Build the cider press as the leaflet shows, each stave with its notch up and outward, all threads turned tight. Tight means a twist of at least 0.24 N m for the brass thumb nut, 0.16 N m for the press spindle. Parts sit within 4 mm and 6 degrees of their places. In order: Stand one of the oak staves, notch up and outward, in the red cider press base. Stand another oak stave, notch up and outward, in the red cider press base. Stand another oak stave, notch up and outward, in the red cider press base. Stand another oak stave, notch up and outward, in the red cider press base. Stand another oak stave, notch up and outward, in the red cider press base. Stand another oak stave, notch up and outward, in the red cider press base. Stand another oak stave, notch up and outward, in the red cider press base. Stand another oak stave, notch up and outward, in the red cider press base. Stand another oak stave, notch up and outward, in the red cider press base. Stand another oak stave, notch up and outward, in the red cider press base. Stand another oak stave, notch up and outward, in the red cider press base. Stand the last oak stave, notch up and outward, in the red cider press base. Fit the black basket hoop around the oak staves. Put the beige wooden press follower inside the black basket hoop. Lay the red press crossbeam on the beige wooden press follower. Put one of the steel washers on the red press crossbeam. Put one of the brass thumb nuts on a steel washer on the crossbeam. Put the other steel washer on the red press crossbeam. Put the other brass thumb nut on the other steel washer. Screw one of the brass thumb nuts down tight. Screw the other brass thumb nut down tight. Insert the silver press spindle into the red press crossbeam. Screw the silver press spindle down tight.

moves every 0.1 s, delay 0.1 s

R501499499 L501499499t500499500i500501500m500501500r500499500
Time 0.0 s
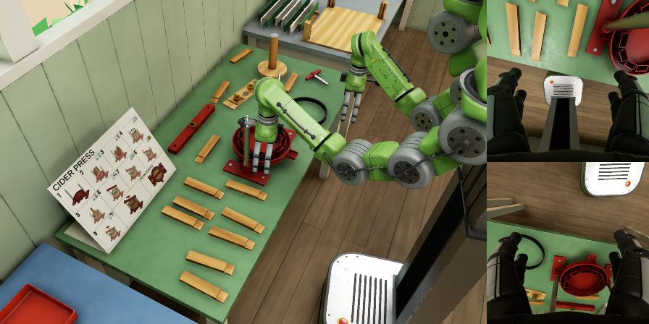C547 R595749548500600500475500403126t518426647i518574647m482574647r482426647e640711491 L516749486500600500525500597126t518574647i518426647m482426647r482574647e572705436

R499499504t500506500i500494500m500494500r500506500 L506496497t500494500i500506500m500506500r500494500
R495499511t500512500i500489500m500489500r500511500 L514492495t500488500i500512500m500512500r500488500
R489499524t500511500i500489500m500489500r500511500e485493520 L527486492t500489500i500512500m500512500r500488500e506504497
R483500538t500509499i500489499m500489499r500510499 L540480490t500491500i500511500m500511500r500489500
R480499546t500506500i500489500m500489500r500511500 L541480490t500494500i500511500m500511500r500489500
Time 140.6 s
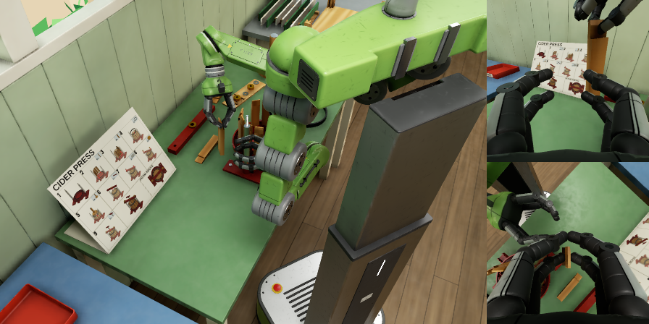C547 R480729504513589457407496464000t518494646i518507646m482510646r482489646e546680506 L493752492400499505505500600042t518529646i518471646m482471646r482529646e518734424

R511523550511455503500e484485508 Le500500500
R511519552511455502500e489493507
R512512554510454501500e494497506 Le500501500
R514507556509455499500e500500506
R515503558509455497500e504504506
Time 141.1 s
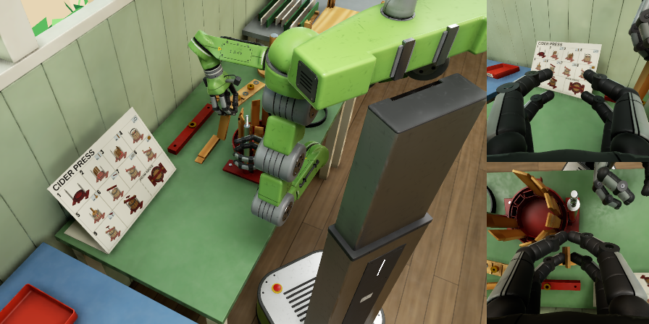C547 R486740533531595493464505407000t518494646i518507646m482510646r482489646e539672510 L493752492400499505505500600042t518529646i518471646m482471646r482529646e518735424

R517505558509455494500e509513505
R519509553507456491500e510520503
R521514544506458488500e513522500 Le500499499
R522515531504462485500e513524496
R521513519502467484500e512526493
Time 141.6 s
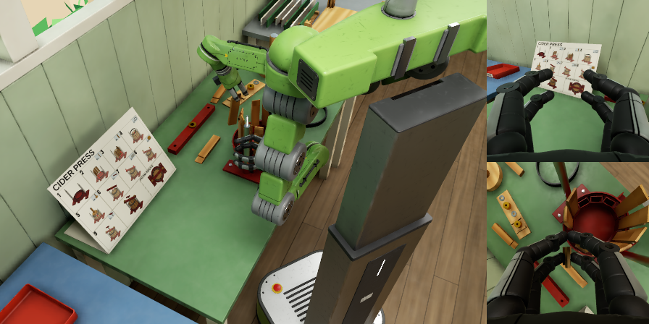C547 R496745561536588531543513411000t518494646i518507646m482510646r482489646e543678512 L493752492400499505505500600042t518529646i518471646m482471646r482529646e518734424

R516509509500475487500e511518493 Le500500501
R513505503500483490500
R509502500500489493500
R506501499500494495500
R503500499500497498500
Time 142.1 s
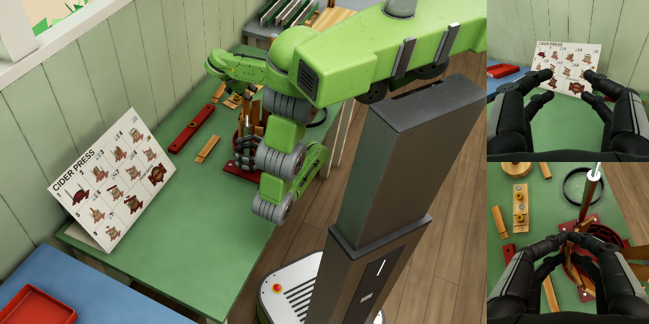C547 R503748565539581544573501432000t518494646i518507646m482510646r482489646e549686509 L493752491400499505505500600042t518529646i518471646m482471646r482529646e518734424

hold
hold
R501498500
hold
hold
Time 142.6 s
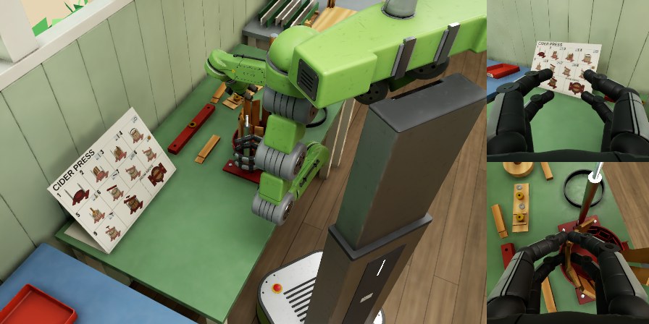C547 R503748565540580545575500433000t518494646i518507646m482510646r482489646e549686509 L493752492400499505505500600042t518529646i518471646m482471646r482529646e518734424

hold
hold
hold
hold
hold
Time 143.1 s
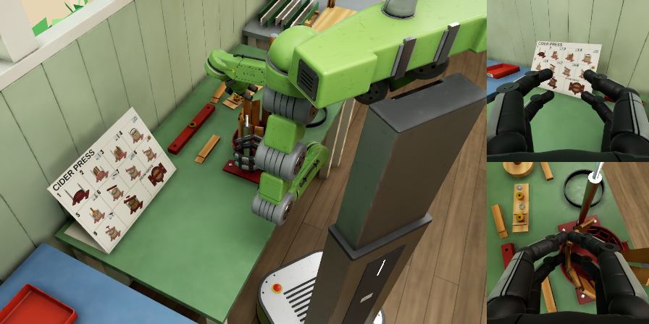C547 R503748565540580545574500433000t518494646i518507646m482510646r482489646e549686509 L493752492400499505505500600042t518529646i518471646m482471646r482529646e518734424

hold
hold
hold
hold
hold
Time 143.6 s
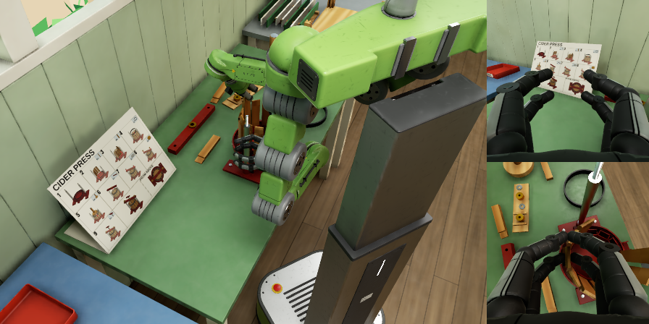C547 R503748565540580545574500433000t518494646i518507646m482510646r482489646e549686509 L493752492400499505505500600042t518529646i518471646m482471646r482529646e518734424

hold
hold
hold
R501500499
hold
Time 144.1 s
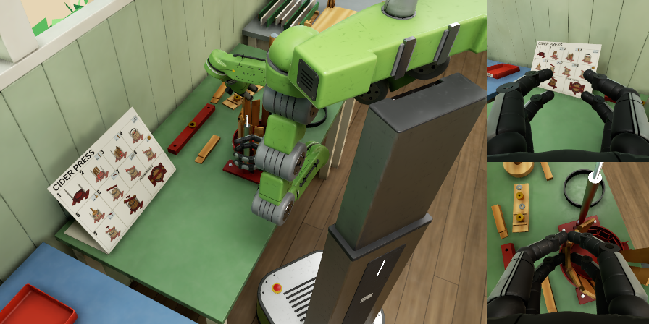C547 R503748565540580545574500433000t518494646i518507646m482510646r482489646e549686509 L493752492400499505505500600042t518529646i518471646m482471646r482529646e518734424

R501501498
R500501498499501501500
R500501498
hold
R501500499
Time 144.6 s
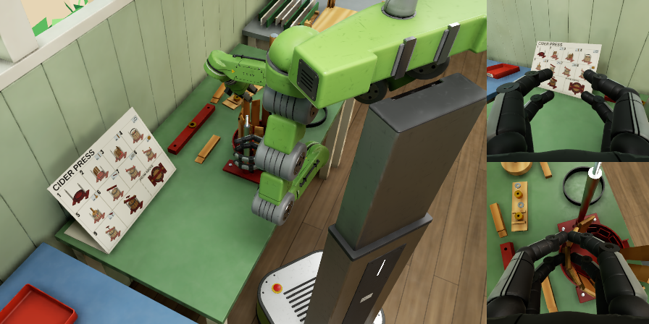C547 R502749565540581544574500433000t518494646i518507646m482510646r482489646e548686509 L493752492400499505505500600042t518529646i518471646m482471646r482529646e518734424

hold
hold
hold
hold
hold
